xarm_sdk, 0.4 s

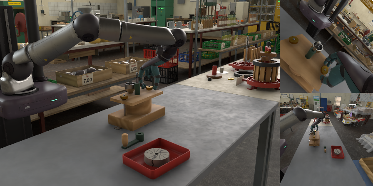R 425 384 127, -1 1 -100, -98 -20 0, 38, tips 15 20 124, 23 73 125, 6 73 125, -10 40 66, -21 39 59. Base. Camera 1155 -554 446, -62 74 -28, 77 64 -1
arm.set_servo_cartesian([424.6, 383.8, 127.0, 179.7, 0.4, -78.5])
arm.set_gripper_position(337)
arm.move_thumb(15.2, 20.3, 124.1)
arm.move_index(23.3, 73.4, 125.4)
arm.move_middle(6.0, 73.4, 124.9)
arm.move_ring(-10.2, 40.4, 66.1)
arm.move_little(-21.3, 39.2, 59.3)
base.move(0.0, 0.0, 0.0)

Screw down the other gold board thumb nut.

arm.set_servo_cartesian([424.4, 383.9, 126.9, 179.8, 0.0, -78.6])
arm.set_gripper_position(263)
arm.move_thumb(15.2, 24.3, 124.1)
arm.move_index(23.3, 68.4, 125.4)
arm.move_middle(6.0, 69.4, 124.9)
arm.move_little(-21.8, 39.5, 59.3)
base.move(-0.1, 0.0, 0.0)
